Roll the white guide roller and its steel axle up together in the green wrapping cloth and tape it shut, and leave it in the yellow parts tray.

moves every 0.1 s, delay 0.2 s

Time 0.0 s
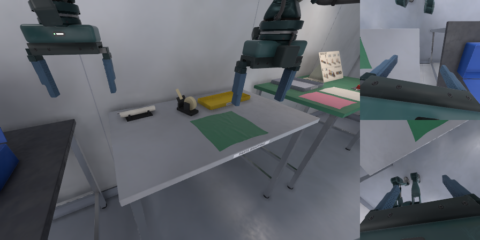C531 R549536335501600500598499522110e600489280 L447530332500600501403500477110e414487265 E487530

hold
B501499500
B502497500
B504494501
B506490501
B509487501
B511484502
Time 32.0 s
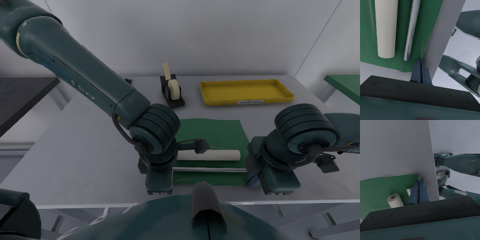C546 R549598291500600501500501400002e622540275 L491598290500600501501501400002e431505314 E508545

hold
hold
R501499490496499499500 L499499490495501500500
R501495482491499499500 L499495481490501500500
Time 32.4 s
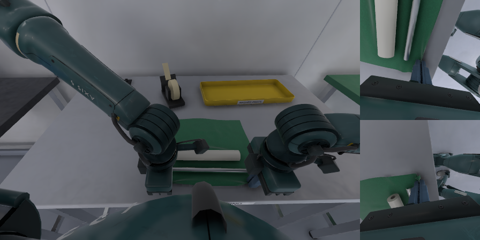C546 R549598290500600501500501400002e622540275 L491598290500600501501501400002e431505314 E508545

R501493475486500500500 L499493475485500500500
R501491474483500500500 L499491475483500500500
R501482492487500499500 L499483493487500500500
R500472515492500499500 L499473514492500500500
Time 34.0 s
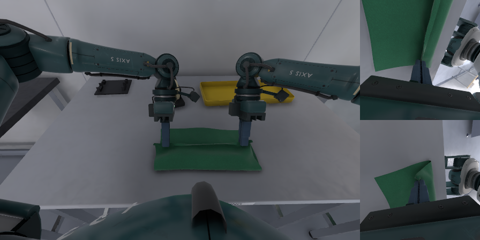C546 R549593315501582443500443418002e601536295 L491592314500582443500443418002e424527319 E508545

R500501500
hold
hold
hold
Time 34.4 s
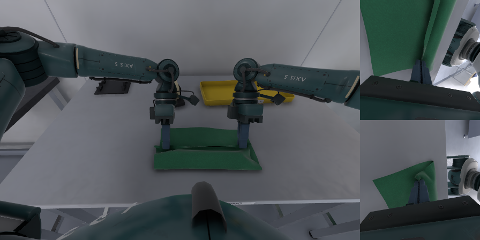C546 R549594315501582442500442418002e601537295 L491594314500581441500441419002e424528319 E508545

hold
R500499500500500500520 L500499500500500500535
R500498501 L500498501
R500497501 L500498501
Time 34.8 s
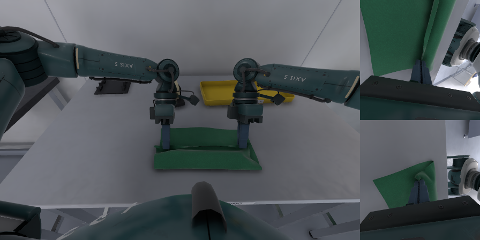C546 R549594315501582443500443418002e601537295 L491593314500581442500442419006e424528319 E508545

R500496502 L500497502
R500490507e496491502 L500489507
R502482512501500501500e494483503 L503480510502497501500
R509472516507501503500e506478494 L514475500509488504500
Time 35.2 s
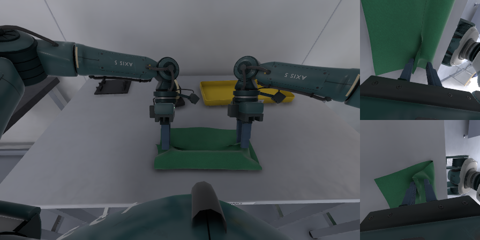C546 R549592317501582443501443418022e600535296 L491591316500581442500442419037e424527319 E508545

R518464519514502506500e519477484 L527475486517479507500
R527463521521503509500e531479473 L536482474522473510500
R533467524525504511500 L541491470524469511500
R537477529527504511500 L542502472524468510500e547449484
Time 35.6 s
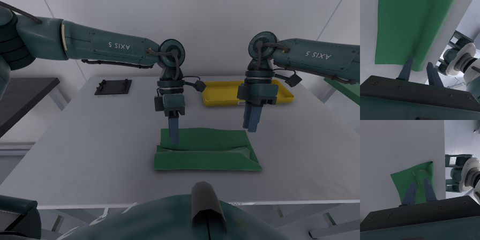C546 R556578325492591459502459409022e607526289 L501582312505592461527461412037e427513316 E508545

R537486532525503511500 L539510476523470509500
R529493529520502508500 L530512482518476507500
R520498520513502505500 L520509488511484504500
R509500510507501503500 L509505495505492501500
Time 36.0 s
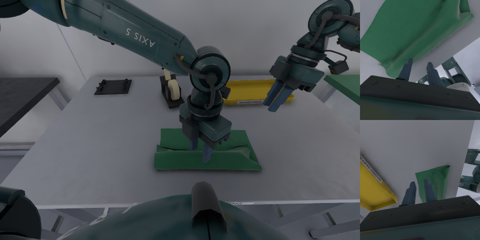C546 R570571338477597494501494400022e619526276 L517584301501600494565495424037e450494309 E508545

R503500504 L504502499502497500500
hold
hold
hold
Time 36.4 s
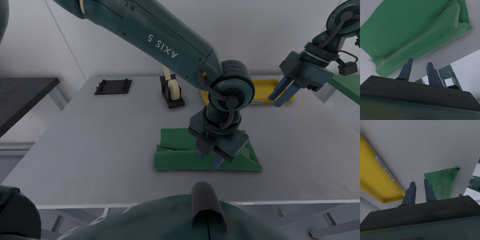C546 R573571340474597500501500400022e621527274 L520586300500600499571499429037e455492306 E508545

hold
L499503503500501500500
L499508506501502500500
L500513506
L500515505
L500510506
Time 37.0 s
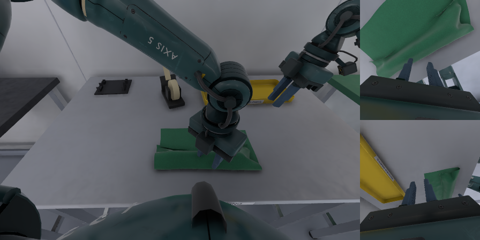C546 R573571340474597500501500400022e621527274 L520588301500600500569500428037e456494307 E508545

L500503509
L500504518
L500504527499500500500
L500504531
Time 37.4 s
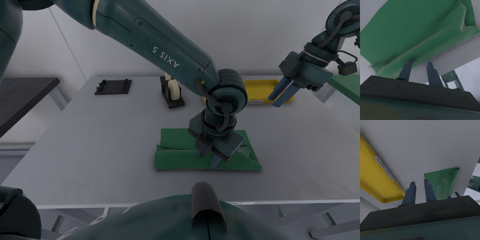C546 R573571340474597500501500400022e621527275 L520590305500600500569500428037e456496309 E508545

L500504532
L500503531
L500504530
L500504522
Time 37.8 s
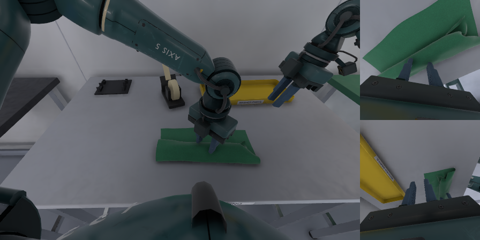C546 R573571340474597500501500400022e621527274 L520590317500600500569499428037e454501312 E508545

L499503513
L499495506
L499487499
L500488487
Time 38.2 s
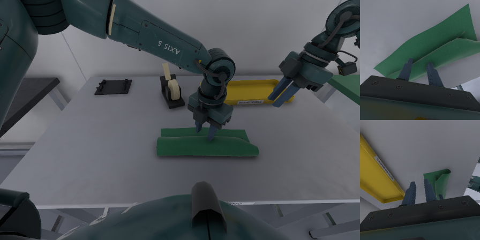C546 R573571340474597500501500400022e621527274 L520590325501600499569499428037e453503313 E508545

L499497475e502487493
L499502469
L499504471
L500510483
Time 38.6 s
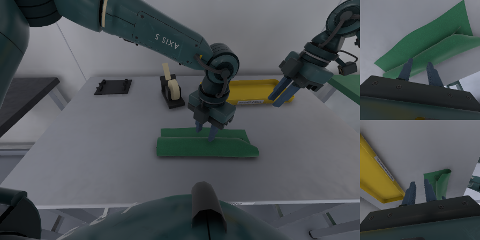C546 R573571340474597500501500400022e621527274 L520587318500600500569500428037e453498311 E508545

R500500500 L500514497
L500511504
L500504509
L500504518
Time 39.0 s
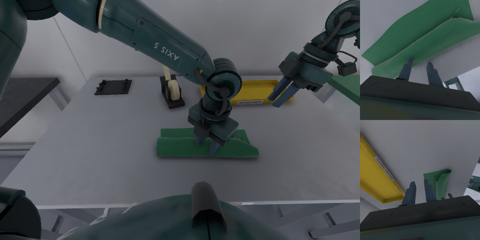C546 R573571340474597500501500400022e621527274 L520591313500600500569500428037e455499311 E508545

L500504527
L500504531
L500505532
L500504532
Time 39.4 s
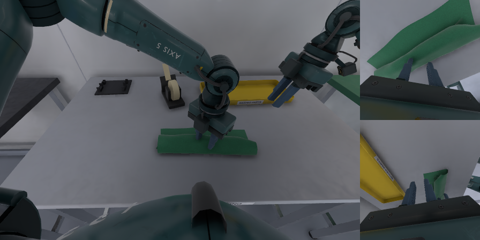C546 R573571340474597500501500400022e621527274 L520591321500600500569500428037e454502313 E508545

L500503530
L500504522
L499502513
L499494507
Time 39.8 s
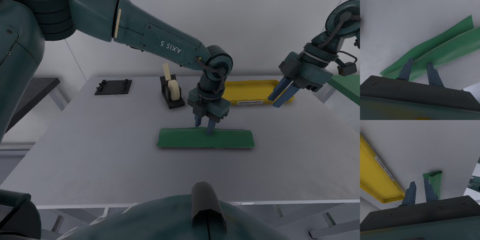C546 R573571340474597500501500400022e622527274 L521591334501600499569499428037e454507315 E508545

L499486503
L500486501
hold
hold
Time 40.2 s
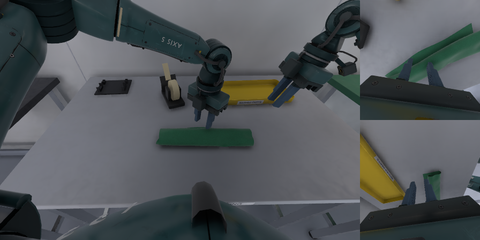C546 R573571340474597500501500400022e621527274 L520587336500600500569500428037e453505315 E508545

hold
hold
L500500495500512500537
L500500490500526500500e498500500
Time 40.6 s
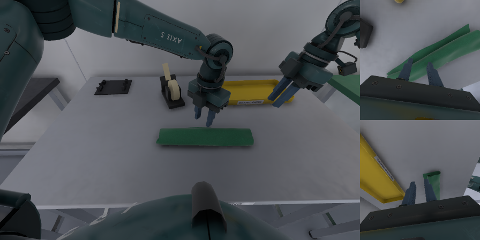C546 R573571340474597500501500400022e621527274 L520586336500600500569500428037e453505315 E508545

L500501487499537500500e496502501
L500502485499543500500
L499509485500539500500
L499517488500529500500
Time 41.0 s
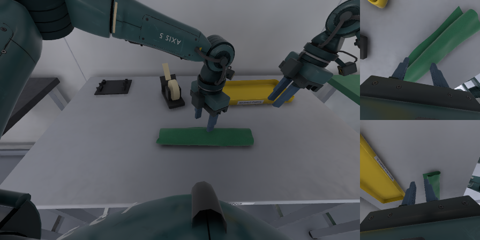C546 R573571340474597500501500400022e621527274 L520586331500600499535499406064e451506315 E508545

L500522492500516500500
L500522496
L500515499500501500500
hold
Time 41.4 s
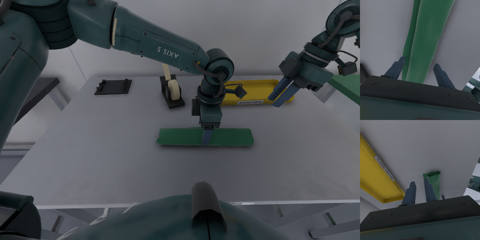C546 R573571340474597500501500400022e621527274 L520594327500600500499500400074e452511317 E508545

hold
hold
L500500500500500500479
hold
hold
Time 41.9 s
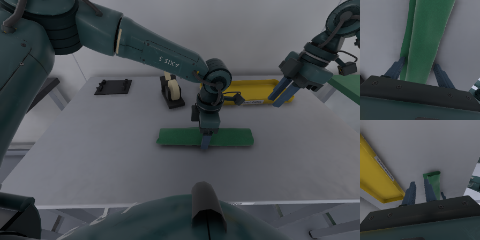C546 R573571340474597500501500400022e621527274 L520596327500600500499500400074e452511317 E508545

hold
hold
hold
L500500496
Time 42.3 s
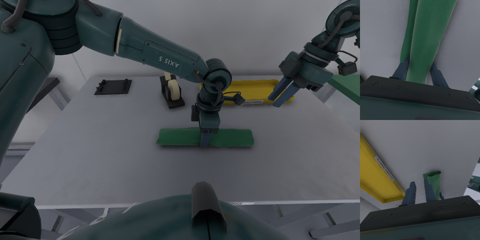C546 R573571340474597500501500400022e621527274 L520596327500600500499500400053e452511317 E508545

L500500490
L500499485500499500500
L500499484
L500500488
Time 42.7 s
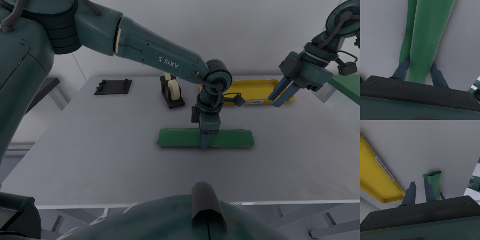C546 R573571340474597500501500400022e621527274 L520596324500600500499500400053e452510317 E508545

L500500494
hold
hold
hold
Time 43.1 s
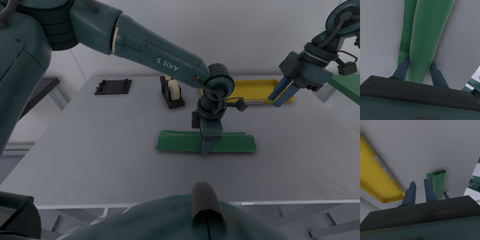C546 R573571340474597500501500400022e621527274 L520596320500600500500500400053e452509317 E508545

L500489499500500499506
L500479499500498499500
L500477498500485500500e498483492
L499483496500471500500
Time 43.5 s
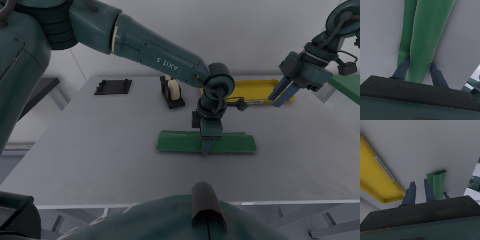C546 R573571340474597500501500400022e621527274 L520593320501600500500500400059e451507316 E508545

L499489494500462500500
L499494493500458500500
L499497494500464500500
L499498495500473500500
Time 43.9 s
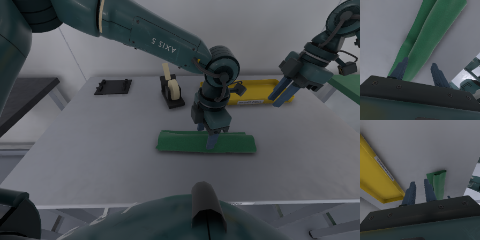C546 R573571340474597500501500400022e621527274 L520586318501600500542500409059e451500312 E508545

L500499498500485500500
hold
L500500500500499500500
hold
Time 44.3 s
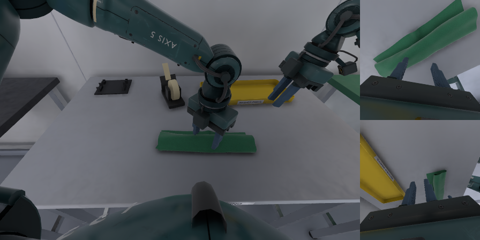C546 R573571340474597500501500400022e621527274 L520585316501600500570500428059e452498310 E508545

hold
L502504501500502501478
L505509501500503501500
L504514502
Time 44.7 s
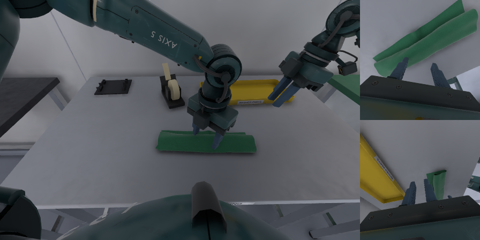C546 R573571340474597500501500400022e621527274 L520586316501600500570500429059e453498311 E508545

L501515504
L500510506
L500503509e502502501
L500504518e501505503
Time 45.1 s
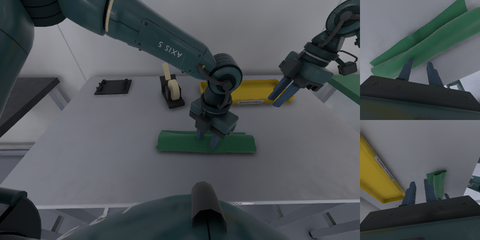C546 R573571340474597500501500400022e621527274 L521590318500600500568500427037e455501312 E508545

L501504526e500510505
L501503530e500513507
L501504531e501514507
L501503532e502513506
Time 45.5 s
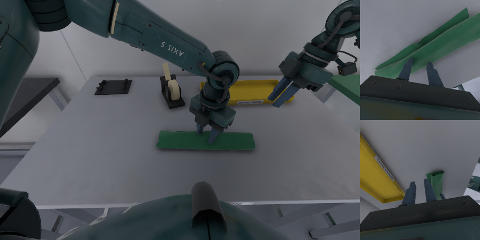C546 R573571340474597500501500400022e622527274 L521590326499600500568501427037e455503314 E508545

L500502530
L500503523
L500502512
L500493505
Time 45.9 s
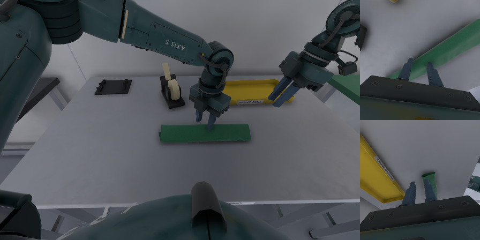C546 R573571340474597500501500400022e621527274 L522590339500600500568500427037e456508316 E508545

L500486500
L500488488
L499497476
L499503470
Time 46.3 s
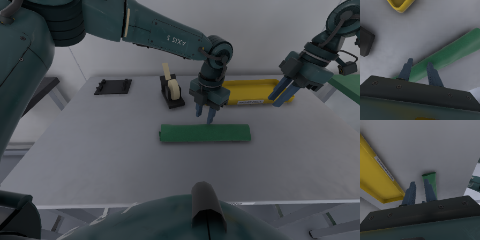C546 R573571340474597500501500400022e621527274 L522587340500600500568500427037e455506315 E508545

L499505471
L499509484
L500514497
L500511505
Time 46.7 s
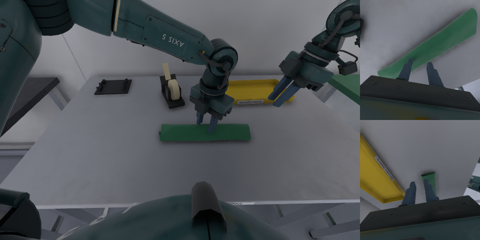C546 R573571340474597500501500400022e621527274 L521588328500600500568500427037e454503313 E508545

L500504509
L500503518
L500504527
L501504531
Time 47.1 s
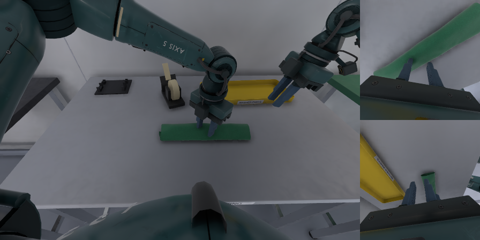C546 R573571340474597500501500400022e621527275 L521590331500600501568501427037e455505315 E508545

L501503531
L502502531
L501501530
L500503522
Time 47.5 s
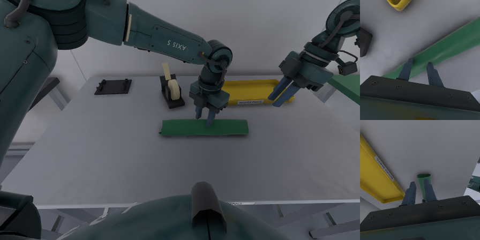C546 R573571340474597500501500400022e621527274 L522591343499600500568500427037e457511317 E508545

L500501513500500500500
L500493506e503495498
L500485502
L500485500
